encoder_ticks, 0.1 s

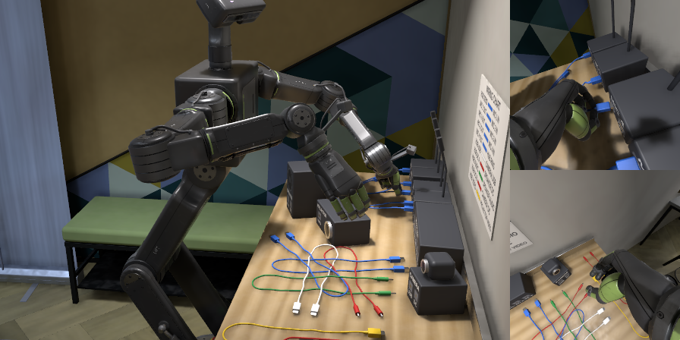R joints 93 95 -82 125 -108 71 -82, 412 -394 291, 29 46 -84, 60 -77 -21, 19, tips 15 30 125, 21 64 125, 4 64 125, -12 65 122, -27 67 109. L joints 71 38 -104 86 -141 89 -17, 539 314 30, 40 4 -92, 5 -100 -2, 0, tips 15 -41 106, 18 -57 108, 7 -45 63, -10 -43 56, -22 -42 51. Torso joints 460. Base. Camera 439 -1563 794, -19 92 -35, 98 21 0
3109,3132,1114,3475,822,2861,1119,19,15,30,125,21,64,125,4,64,125,-12,65,122,-27,67,109,2861,2485,867,3031,439,3062,1853,0,15,-41,106,18,-57,108,7,-45,63,-10,-43,56,-22,-42,51,460,0,0,2048

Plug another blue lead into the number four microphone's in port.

3108,3128,1113,3470,821,2860,1119,20,15,30,125,21,64,125,4,64,125,-12,65,122,-28,67,109,2867,2466,875,2992,438,3046,1836,0,22,-67,81,27,-25,81,7,-45,63,-10,-43,56,-21,-42,51,460,0,0,2048
